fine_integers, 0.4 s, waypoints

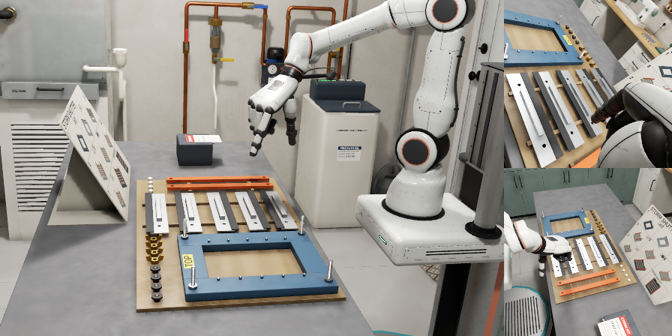R 427 -166 155, -1 -1 -100, 82 57 -1, 96, tips 22 -14 176, 22 147 177, 9 62 106, -14 57 94, -30 55 85. Base. Camera 795 1361 645, -19 -92 -34, -98 18 5
42680,-16557,15480,-14639,-27770,236,9638,2153,-1357,17587,2170,14657,17687,855,6164,10583,-1431,5680,9381,-3001,5543,8516,0,0,0

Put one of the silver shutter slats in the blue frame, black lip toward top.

47351,-8410,12736,-6592,-30657,-50,9650,2143,-1375,17619,2171,14620,17688,853,6163,10572,-1451,5692,9373,-2974,5506,8520,-6,-2,1
